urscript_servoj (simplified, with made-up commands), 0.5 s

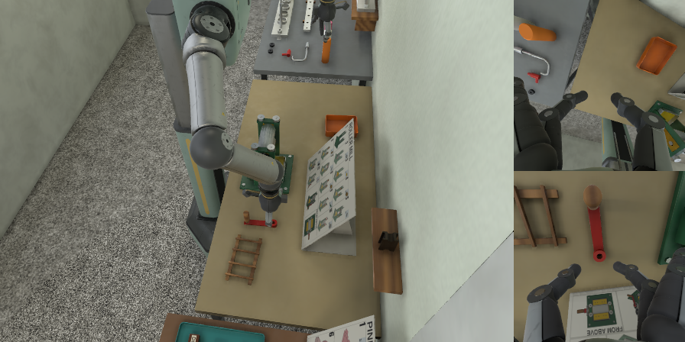R joints 62 77 -121 111 -33 -21 23, 265 -400 80, 0 6 -100, 0 100 6, 49, tips 0 -38 145, 23 103 129, 0 29 147, -23 101 130. L joints 116 71 -129 125 -74 -1 -111, 391 365 325, 0 -1 -100, 32 -95 0, 34, tips 0 27 145, 23 -103 129, 0 -25 147, -23 -101 131. Torso joints 916. Base. Camera 388 -1138 1277, -13 61 -78, 99 16 -5
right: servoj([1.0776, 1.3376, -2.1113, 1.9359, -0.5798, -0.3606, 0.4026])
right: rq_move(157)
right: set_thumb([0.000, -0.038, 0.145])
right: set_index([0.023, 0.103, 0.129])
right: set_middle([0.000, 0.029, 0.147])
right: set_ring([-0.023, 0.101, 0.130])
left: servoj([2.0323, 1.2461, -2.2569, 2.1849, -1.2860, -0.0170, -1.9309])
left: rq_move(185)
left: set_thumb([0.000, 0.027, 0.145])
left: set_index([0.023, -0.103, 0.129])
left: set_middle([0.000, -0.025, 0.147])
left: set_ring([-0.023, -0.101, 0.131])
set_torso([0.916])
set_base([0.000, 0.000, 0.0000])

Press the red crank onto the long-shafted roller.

right: servoj([1.0654, 1.2396, -2.1732, 1.8747, -0.5354, -0.4241, 0.3891])
right: rq_move(174)
right: set_thumb([0.000, -0.030, 0.145])
right: set_middle([0.000, 0.027, 0.147])
right: set_ring([-0.023, 0.102, 0.130])
left: set_thumb([0.000, 0.028, 0.144])
left: set_ring([-0.023, -0.103, 0.129])
